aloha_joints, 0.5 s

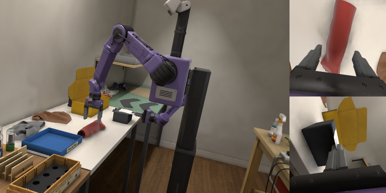R joints 137 131 -40 120 -130 77 13, 285 -214 75, 100 0 0, 0 0 100, 0. L joints 128 -11 14 105 -5 -26 -56, 450 111 84, 0 0 -100, 100 -3 0, 78. Torso joints 825. Base. Camera -79 1309 554, 19 -96 -22, -96 -23 17
[2.228, -0.200, 0.253, 1.827, -0.088, -0.459, -0.981, 0.83, 2.388, 2.295, -0.706, 2.092, -2.268, 1.343, 0.232, 0.00, 0.825, 0.000, 0.000, 0.000]

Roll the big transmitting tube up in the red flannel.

[2.228, -0.200, 0.253, 1.827, -0.088, -0.459, -0.981, 0.83, 2.386, 2.295, -0.707, 2.091, -2.270, 1.345, 0.233, 0.21, 0.825, 0.000, 0.000, 0.000]
